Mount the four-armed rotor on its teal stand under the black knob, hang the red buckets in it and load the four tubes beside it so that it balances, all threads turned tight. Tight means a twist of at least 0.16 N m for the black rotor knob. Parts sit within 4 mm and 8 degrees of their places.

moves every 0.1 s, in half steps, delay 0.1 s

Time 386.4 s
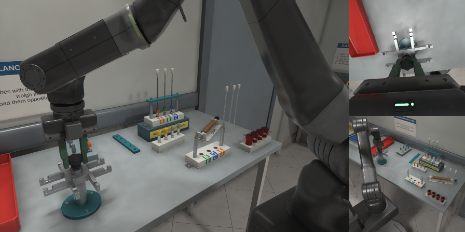C521 R441579364499600500591501541032e516469346

R502498501498612499500
R502498501498612499500
R502498501498610499500
R502498501498610499500
R502498499496610499500
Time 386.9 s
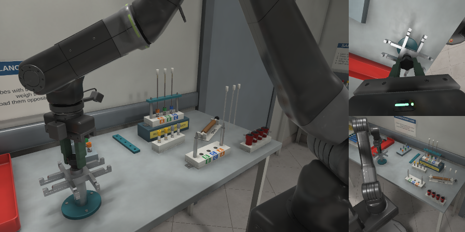C521 R440579365499600500588501452032e516469346

R504498499496612499500
R504498499498612499500
R504498499498610499500
R504498499496610499500
R504498499496610499500
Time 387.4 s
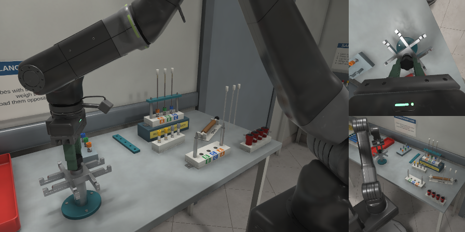C521 R440579365500600500504500400031e516469346

R505498497498610501500
R505498497498610501500
R503498497496610501500
R503498497496612501500
R503498497498612501500
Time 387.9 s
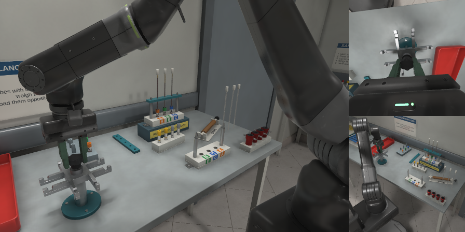C521 R440579365500600500411500454031e516469346

R503498497498610501500
R503498497498610501500
R501498496498610501500
R501498496498610501500
R501498496498610501500
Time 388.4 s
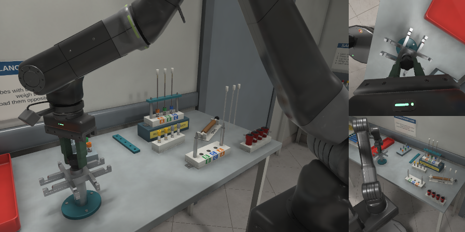C521 R441579365500600501410500543031e516469346

R501498496498608501500
R501498496498590501500
R501498498498568501500
R501498498498538501500
hold
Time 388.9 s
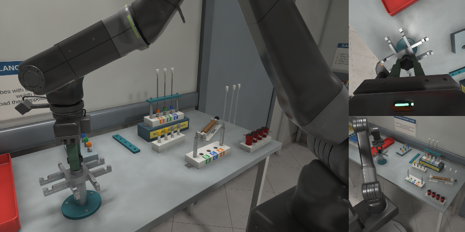C521 R441579365501600500479500598031e516469346

hold
R501498498499500502512
hold
hold
hold
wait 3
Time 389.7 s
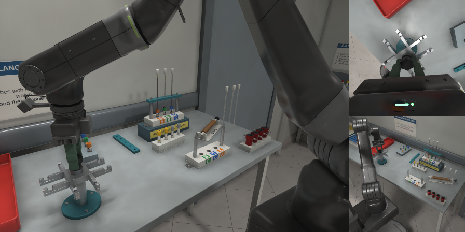C521 R441579365500600500482500598032e516469346

R501498498
R502498499499494502500
R502498499499474502500
R502498501500450500500
R502498501500424500500
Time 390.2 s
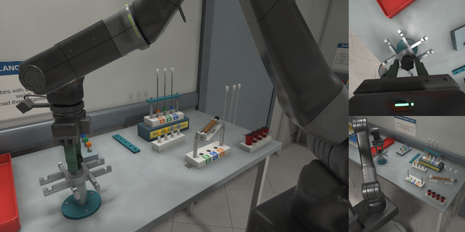C521 R440579364499600500468500595043e516469346

R502500501500404500500
R502498501502396501500
R502498501502394501500
R502498499502392501500
R502498499500392500500
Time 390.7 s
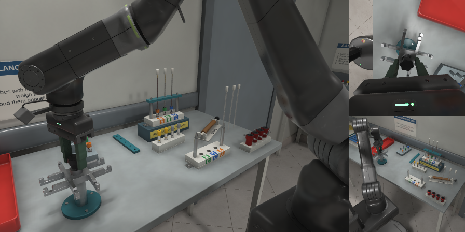C521 R440579365500600500410500543043e516469346

R502498499500392500500
R502498501501394502500
R504498501501394502500
R504498501502392501500
R502500501502392501500
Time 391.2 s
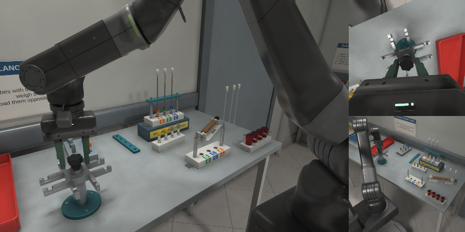C521 R440579365499600500415499447043e516469346

R501500498502394501500
R502498499502394501500
R502498499502392501500
R502498501502392501500
R502498501502394501500
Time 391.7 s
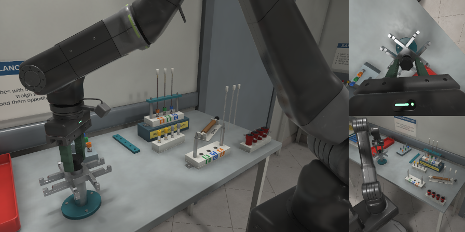C521 R440579364499600500499500400043e516469346

R504498501502394501500
R504498499502392501500
R502498499502392501500
R502498501502394501500
R502498501502394501500
